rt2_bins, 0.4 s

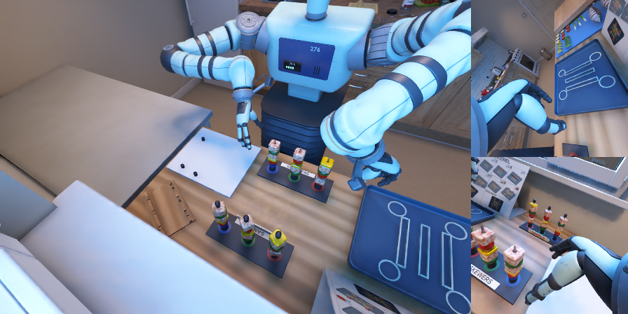R 425 -30 144, -3 43 -90, 100 4 -2, 81, tips 13 -10 104, 17 89 104, 2 79 106. L 496 295 200, -4 -2 -100, 55 -84 0, 27, tips 13 -12 105, 13 -67 105, 5 -37 62. Base. Camera 857 199 634, -52 -38 -77, -51 86 -8

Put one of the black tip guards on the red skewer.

0 132 124 126 126 128 130 8 128 132 129 128 124 129 129 124 128 128 128 128 128 128 128 168 128 128 128 128 128 128 128 128 128 128 128 128
